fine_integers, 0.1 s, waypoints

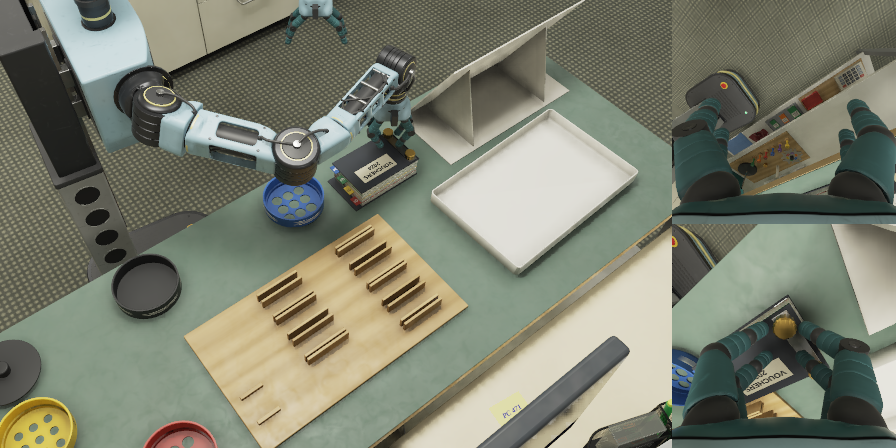R 562 -321 80, 0 0 -100, 90 -43 -1, 30, tips 18 -23 131, 19 23 131, -19 21 131, -19 -21 131. L 570 49 107, 0 1 -100, 88 -48 0, 112, tips 19 72 127, 19 -72 127, -19 -72 127, -19 73 127. Base. Camera -91 -1235 1297, 28 51 -81, 87 -49 0
56151,-32141,8012,-26501,-16765,27,2992,1845,-2341,13097,1857,2271,13089,-1857,2139,13052,-1857,-2137,13056,56976,4910,10652,-26988,-15925,-66,11170,1888,7207,12697,1857,-7244,12738,-1857,-7230,12731,-1857,7253,12702,0,0,0

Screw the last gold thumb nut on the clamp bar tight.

57861,-31954,8012,-14706,-27707,26,3077,1845,-2308,13140,1857,2303,13099,-1857,2256,13079,-1857,-2293,13067,56976,4966,10630,-27075,-15981,-65,11170,1889,7299,12670,1857,-7268,12689,-1857,-7249,12699,-1857,7251,12672,2,-3,2
